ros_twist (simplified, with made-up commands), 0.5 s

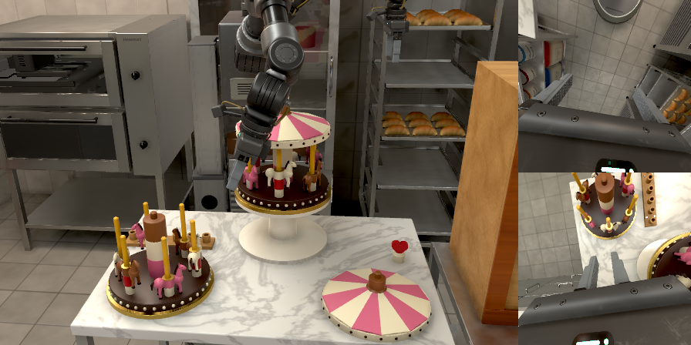R 44 -777 294, -38 -1 -92, -2 100 0, 24. L 525 -24 417, 0 0 -100, 0 100 0, 110. Base. Camera 149 -1780 755, -4 91 -40, 100 4 -2

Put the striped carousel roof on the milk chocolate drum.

right_twist: {linear: {x: 0.000, y: 0.000, z: 0.000}, angular: {x: 0.00, y: 0.00, z: 0.00}}
right_gripper: {position: 0.024}
left_twist: {linear: {x: 0.000, y: -0.001, z: 0.000}, angular: {x: 0.00, y: 0.00, z: 0.00}}
left_gripper: {position: 0.110}
cmd_vel: {linear: {x: 0.270, y: -0.010}, angular: {z: -0.167}}
